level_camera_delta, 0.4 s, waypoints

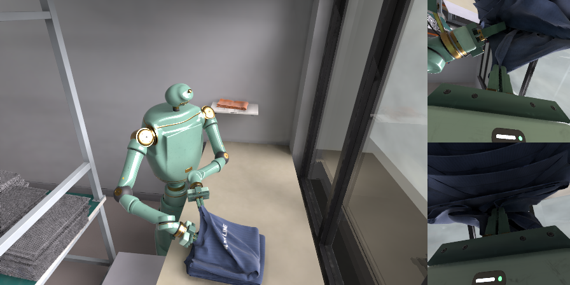R -39 987 844, 82 57 -5, 6 -1 100, 2. L -53 881 950, 24 24 -94, 97 -1 24, 3. Base. Camera 1877, 0 47 88, 100 -1 0

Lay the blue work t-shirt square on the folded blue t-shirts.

R500500499500500500512 L500500500500500500502 B500500500
